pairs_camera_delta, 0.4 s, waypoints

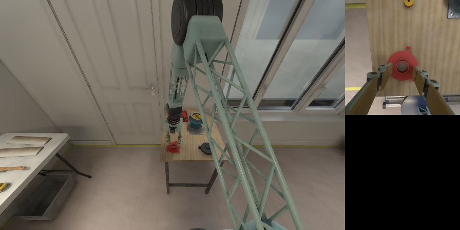R 10 227 951, 0 79 61, 98 11 -14, 62. Base. Camera 830, 0 -79 -61

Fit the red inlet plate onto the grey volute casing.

position x=+0 y=+29 z=+22 rotation rx=+0.1 ry=+0.0 rz=-0.1 | base forward=+0 left=+0 turn_left=+0.0
